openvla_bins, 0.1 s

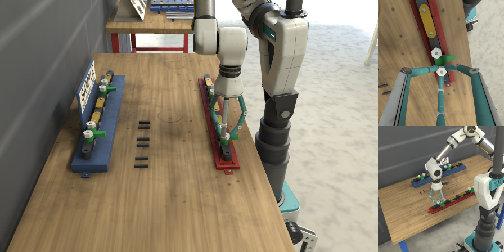R 109 28 1085, -1 85 53, 74 36 -56, 18, tips 0 -14 199, 14 9 198, -14 8 199. Base. Camera 666, 3 -85 -53

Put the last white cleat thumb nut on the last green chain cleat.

128 128 128 128 124 126 5 128 123 130 136 133 132 119 132 132 128 128 128
